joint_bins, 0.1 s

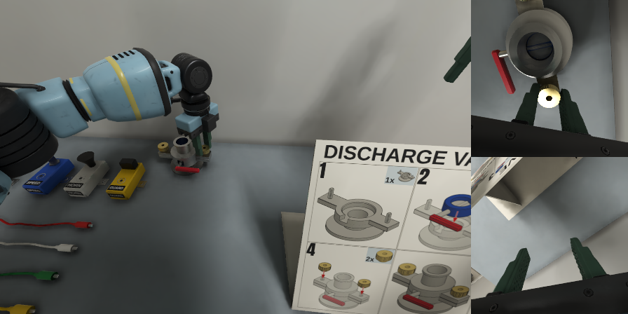R joints 156 47 -96 74 -72 115 -124, 536 -366 316, 0 0 -100, 44 90 0, 60. L joints 128 19 -94 68 96 -90 -71, 623 121 74, -1 -1 -100, 87 -49 0, 28. Torso joints 336. Base. Camera 220 5 421, 73 4 -69, 6 -100 0

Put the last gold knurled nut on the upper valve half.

128 128 128 128 128 128 128 139 126 128 131 129 125 127 89 44 129 128 128 128
